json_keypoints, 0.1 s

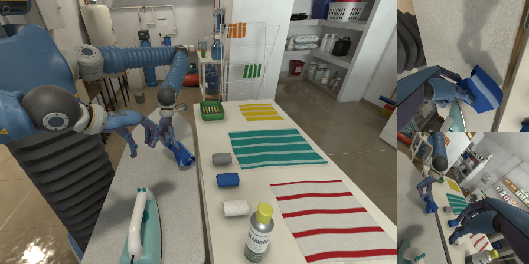R 601 100 1181, 2 24 -97, 9 97 24, 37, tips 15 16 144, 23 67 142, 6 68 142, -10 68 138. L 487 323 980, 76 -20 -62, 65 36 67, 0, tips 17 -30 144, 23 -51 140, 7 -38 65, -9 -36 58. Camera 1014 -113 1514, -55 62 -55, 76 65 -3
{"right": {"points": [597.8, 70.5, 1297.7, 598.2, 72.3, 1174.4, 603.2, 126.9, 1188.2], "thumb": [15.2, 16.0, 144.4], "index": [23.0, 67.4, 141.9], "middle": [6.0, 67.8, 142.0], "ring": [-10.3, 67.9, 137.6]}, "left": {"points": [396.0, 347.2, 1053.8, 493.6, 326.3, 986.5, 480.7, 319.1, 973.0], "thumb": [17.2, -30.0, 144.1], "index": [22.6, -51.4, 140.4], "middle": [6.5, -37.9, 65.3], "ring": [-8.9, -35.8, 58.0]}}

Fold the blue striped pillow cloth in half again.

{"right": {"points": [597.6, 70.6, 1297.8, 598.0, 72.4, 1174.5, 602.9, 127.0, 1188.3], "thumb": [14.8, 14.6, 144.0], "index": [23.0, 66.8, 141.8], "middle": [6.0, 67.3, 141.9], "ring": [-10.3, 67.1, 137.7]}, "left": {"points": [389.1, 344.4, 1025.4, 490.3, 312.1, 968.7, 478.1, 303.8, 955.2], "thumb": [16.6, -33.2, 143.4], "index": [21.5, -45.2, 137.7], "middle": [7.0, -37.0, 65.9], "ring": [-8.8, -35.8, 57.9]}}
